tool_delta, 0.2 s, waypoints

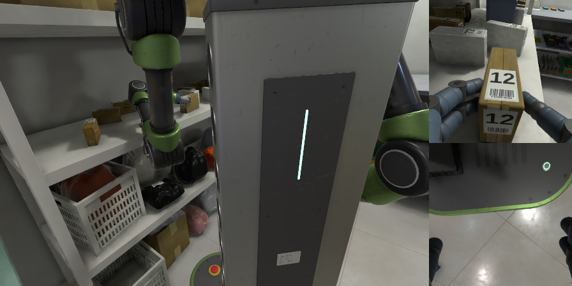R 315 668 520, 0 100 0, -11 0 99, 126, tips 0 -75 146, 12 74 147, -12 74 147. L -156 236 1026, 45 35 82, 87 0 -49, 35, tips 0 26 145, 12 -26 147, -12 -26 146. Base. Camera 1114, -2 41 91, 100 6 0

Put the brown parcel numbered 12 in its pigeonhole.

R500500500 L515500496501500500486t500490497i500509498m500508498 B500500500
